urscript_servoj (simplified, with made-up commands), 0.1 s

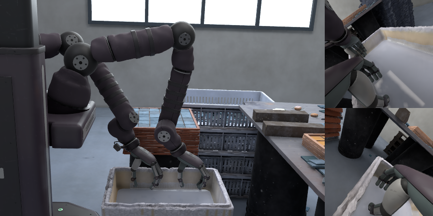R joints 82 50 8 121 19 -50 -11, 118 -602 437, 0 0 -100, 1 -100 0, 50, tips 15 10 140, 21 74 140, 4 75 140, -12 75 136, -27 78 121. L joints -65 97 19 77 23 -3 -61, 109 -417 437, -8 2 -100, 23 97 0, 50, tips 15 -10 140, 21 -74 140, 4 -75 140, -12 -75 136, -27 -78 121. Torso joints 356. Camera -1163 -422 1100, 96 -4 -26, -4 -100 3
right: servoj([1.4316, 0.8678, 0.1456, 2.1034, 0.3308, -0.8640, -0.1957])
right: rq_move(144)
right: set_thumb([0.015, 0.010, 0.140])
right: set_index([0.021, 0.074, 0.140])
right: set_middle([0.004, 0.075, 0.140])
right: set_ring([-0.012, 0.075, 0.136])
right: set_little([-0.027, 0.078, 0.121])
left: servoj([-1.1427, 1.6933, 0.3277, 1.3377, 0.3994, -0.0487, -1.0609])
left: rq_move(144)
left: set_thumb([0.015, -0.010, 0.140])
left: set_index([0.021, -0.074, 0.140])
left: set_middle([0.004, -0.075, 0.140])
left: set_ring([-0.012, -0.075, 0.136])
left: set_little([-0.027, -0.078, 0.121])
set_torso([0.356])

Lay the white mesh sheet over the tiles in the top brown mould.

right: servoj([1.4369, 0.9427, 0.1468, 2.0477, 0.3160, -0.8842, -0.1949])
left: servoj([-1.1794, 1.7484, 0.3139, 1.3056, 0.3919, -0.1139, -1.0663])
left: rq_move(143)
